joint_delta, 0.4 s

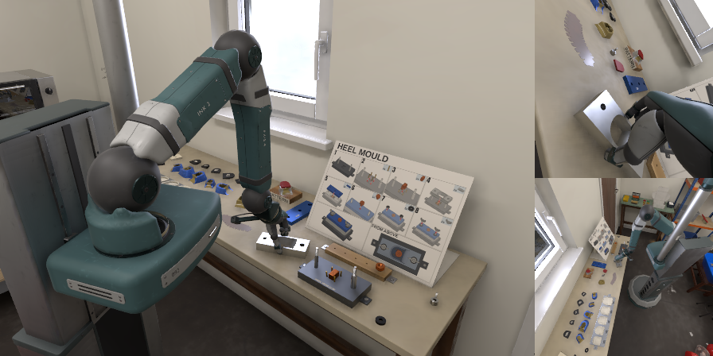R joints -73 55 124 -38 -23, 192 447 21, 25 1 -97, -2 100 0, 37, tips 15 11 124, 15 81 125, 6 44 72. Torso joints 730. Base. Camera 479 -449 682, -31 85 -43, 94 34 -2

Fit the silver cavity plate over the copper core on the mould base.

R500497502502500484t501517498i501484498m500500494 B500500500
